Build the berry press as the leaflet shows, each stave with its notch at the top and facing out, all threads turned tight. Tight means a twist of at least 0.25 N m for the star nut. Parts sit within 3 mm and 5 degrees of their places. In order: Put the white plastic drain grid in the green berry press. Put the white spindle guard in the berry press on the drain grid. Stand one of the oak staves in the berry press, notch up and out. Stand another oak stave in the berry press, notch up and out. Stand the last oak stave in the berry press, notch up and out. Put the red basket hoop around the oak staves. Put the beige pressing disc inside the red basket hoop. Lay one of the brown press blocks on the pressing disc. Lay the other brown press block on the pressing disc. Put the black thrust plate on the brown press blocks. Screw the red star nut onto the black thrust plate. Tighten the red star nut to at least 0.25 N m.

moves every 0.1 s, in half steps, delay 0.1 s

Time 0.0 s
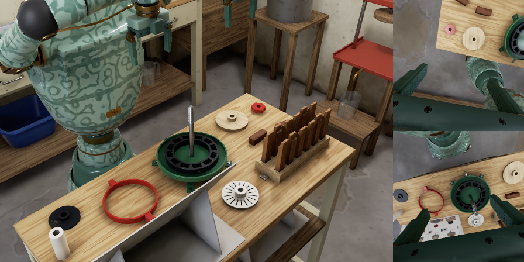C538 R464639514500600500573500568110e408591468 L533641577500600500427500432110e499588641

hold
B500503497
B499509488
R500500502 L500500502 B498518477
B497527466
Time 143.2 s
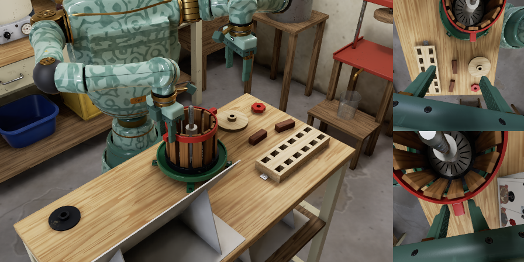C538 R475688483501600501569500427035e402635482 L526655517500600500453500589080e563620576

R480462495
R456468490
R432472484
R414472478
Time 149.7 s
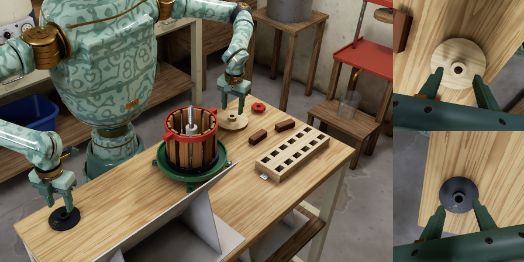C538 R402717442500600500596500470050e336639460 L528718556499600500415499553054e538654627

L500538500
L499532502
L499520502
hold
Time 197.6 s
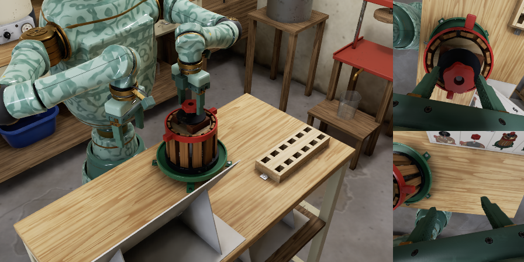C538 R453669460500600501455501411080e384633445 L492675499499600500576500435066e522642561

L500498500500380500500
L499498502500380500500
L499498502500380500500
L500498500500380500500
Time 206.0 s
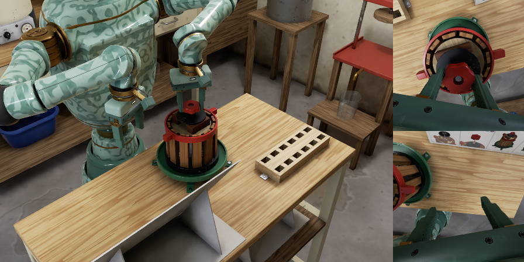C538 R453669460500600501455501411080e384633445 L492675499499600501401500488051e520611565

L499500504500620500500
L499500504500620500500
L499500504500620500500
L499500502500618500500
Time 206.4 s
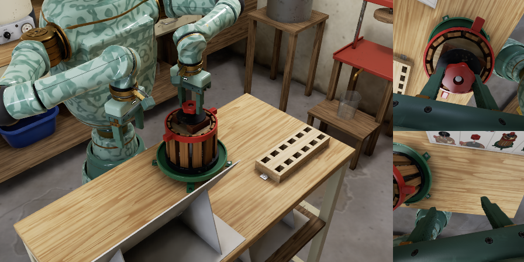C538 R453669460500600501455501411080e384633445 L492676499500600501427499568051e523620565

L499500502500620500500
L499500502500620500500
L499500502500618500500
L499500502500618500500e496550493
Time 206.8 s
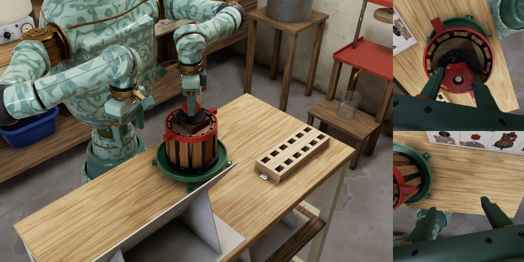C538 R453669460500600501455501411080e384633445 L492676499500600500505500600051e524630563

L499500502500618500500
L499500502500620500500
L499500502500620500500
L499500502500618500500e495522495
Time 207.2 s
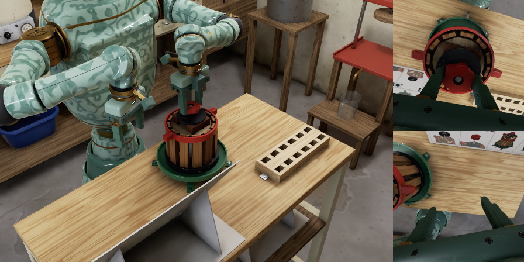C538 R453669460500600501455501411080e384633445 L492676499500600500579500561051e523639562

L499500502500618500500e500508498
L499500502500618500500e502498501
L499500502500620500500e500500500
L499500502500620500500e500498500
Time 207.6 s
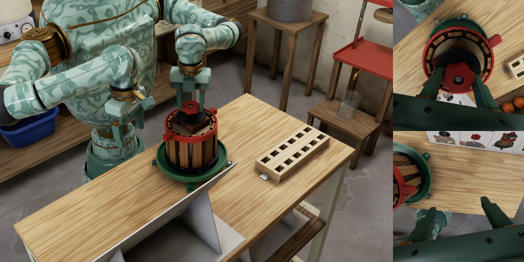C538 R453669460500600501455501411080e385633445 L492676499500600500598500479051e523642561

L499500502500618500500
L499500502500614500500
L499500502500596500500
L499500502500570500500
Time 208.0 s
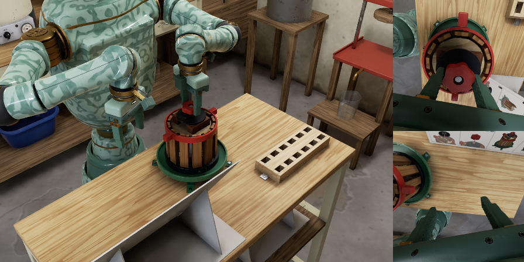C538 R453669460500600501455501411080e384633445 L492676499499600500550500413051e522645561

L499498502500538500500
hold
hold
L499498502500476500515
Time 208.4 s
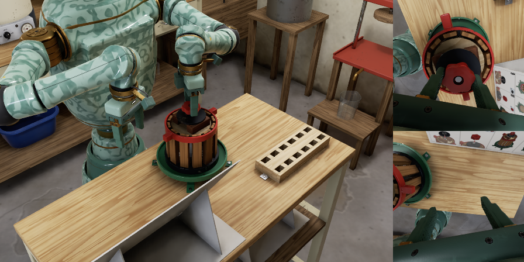C538 R453669460500600501455501411080e384633445 L492676499499600500528500404051e521648560

L499498502500448500500
L499498502500416500500
L498500500500394500500
L500500500500384500500
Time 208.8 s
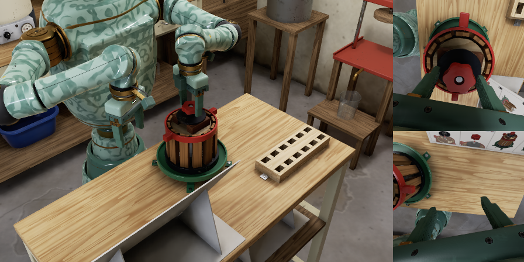C538 R453669460500600501455501411080e385633445 L492676500499600500567500425066e522644561

L500498500500382500500
L500498502500382500500
L500498502500382500500e503460505
L500498500500382500500
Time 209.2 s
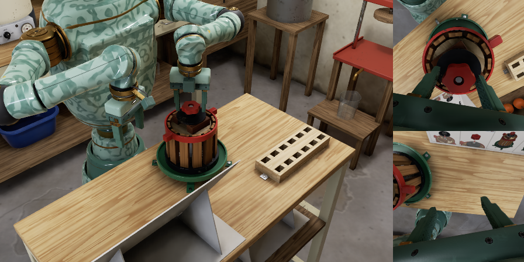C538 R453669460500600501455501411080e385633445 L492676500500600500600500502066e524634563

L498498500500382500500
L498498500500382500500
L500498502500382500500
L500498502500382500500
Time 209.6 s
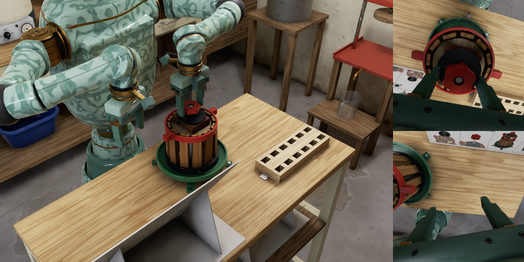C538 R453669460500600501455501411080e385633445 L491676499500600501564500577066e524625564

L500498502500382500500
L498498500500382500500
L498498500500382500500
L500498500500382500500
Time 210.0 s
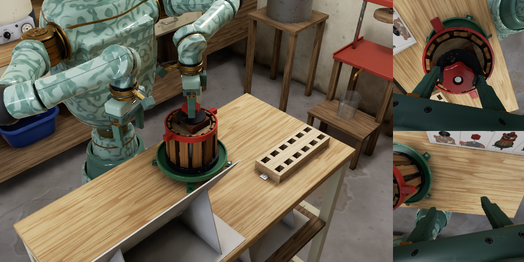C538 R453669460500600501455501411080e385633445 L492676500500600501483499598066e522616565

L500498502500382500500
L499498502500382500500
L499498502500384500500e473452501
L498498500500384500500
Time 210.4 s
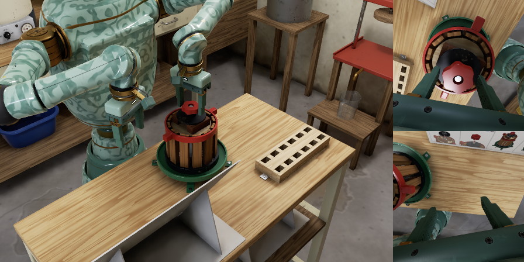C538 R453669460500600501455501411080e385633445 L492676500499600501414499551066e518607565

L500498500500382500500e477468498
L500500500500382500500e490486501
L500500502500382500500e498496500
L500500502500382500500e502502501
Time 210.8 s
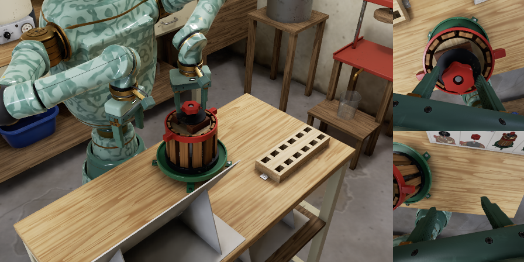C538 R453669460500600501455501411080e385633445 L492676500500600501405500468066e514600565

L500498502500386500500e502502501
L500500500500406500500e500500500
L500498500500436500460e500498502
L499500502500486500460
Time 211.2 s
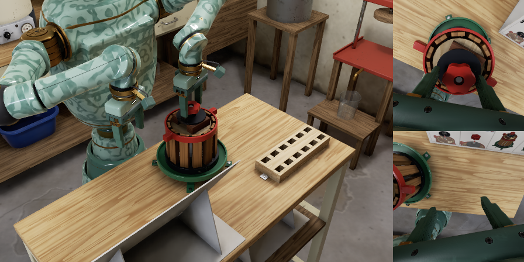C538 R453669460500600501455501411080e385633445 L492676500500600501452501412066e514600565

L499500502500536500460
L499500502500578500490
L499500502500606500490
L499500502500616500490
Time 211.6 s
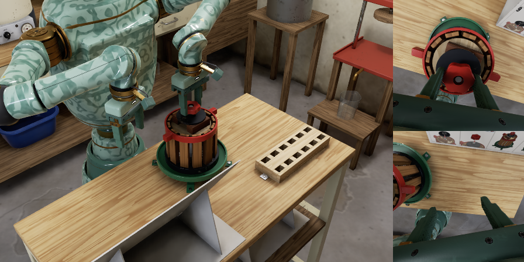C538 R453669460500600501455501411080e384633445 L492676499500600501427500432051e516603565

L499500502500620502500
L499500502500620502500
L499500504500618502500
L499500504500618502500
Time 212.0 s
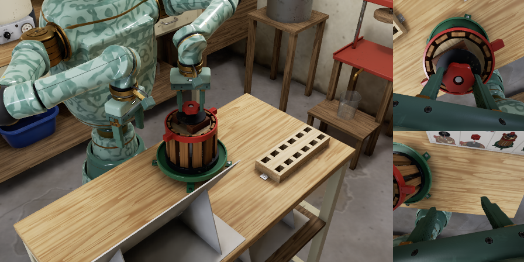C538 R453669460500600501455501411080e384633445 L492676499500600501401500511051e521613565

L499500504500618502500
L499500502500618502500
L499500502500618502500
L499500502500618502500
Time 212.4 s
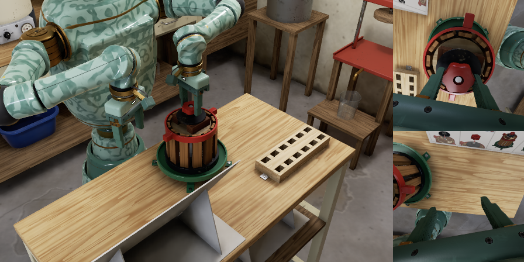C538 R453669460500600501455501411080e384633445 L492676499500600500443500582051e524622564

L499500502500618500500
L499500502500616500500
L499500502500616500500
L499500502500618500500e496550493
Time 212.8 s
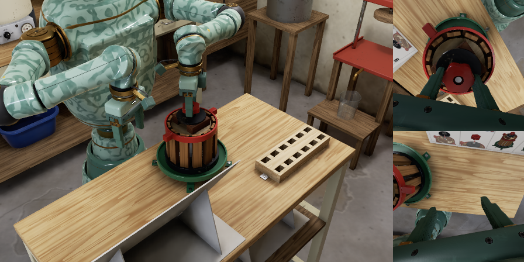C538 R453669460500600501455501411080e384633445 L492676499500600500524500597051e524631563

L499500502500618500500
L499500502500618500500
L499500502500616500500
L499500502500616500500e495516497
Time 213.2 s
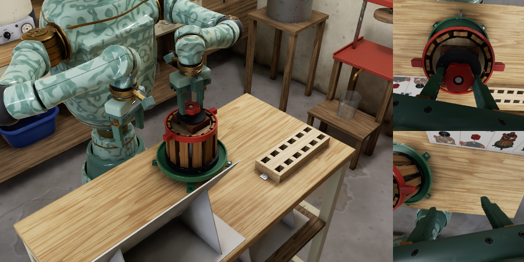C538 R453669460500600501455501411080e385633445 L492676499500600500589500545051e523641562

L499500502500614500500e500500500
L499500502500594500500
L499500502500572500500e500498500
L499500502500556500500
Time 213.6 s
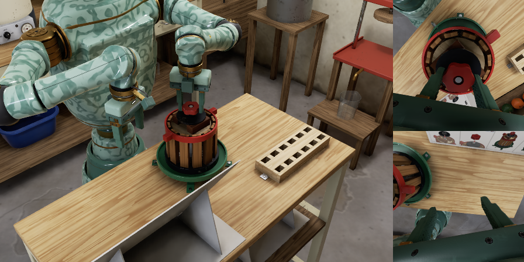C538 R453669460500600501455501411080e385633445 L492676499500600500596500473051e522643561

L499500502500548500500e500498498
L499500502500540500500e502494501
L499500502500532500500
L499500502500520500500
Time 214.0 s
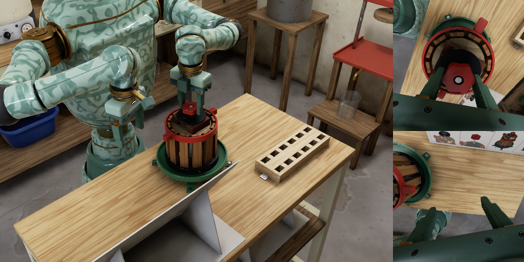C538 R453669460500600501455501411080e385633445 L492676499500600500583500444051e522643562

hold
hold
L499500502500504500516
hold
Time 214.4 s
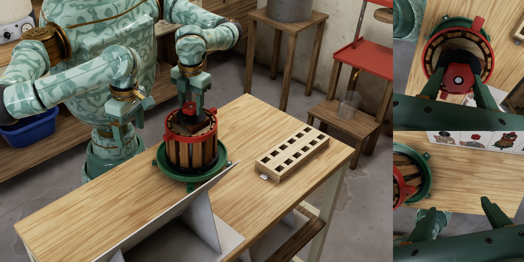C538 R453669460500600501455501411080e384633445 L492676499500600500580500440055e522643562

hold
hold
L498496500
L498480500
L499462502
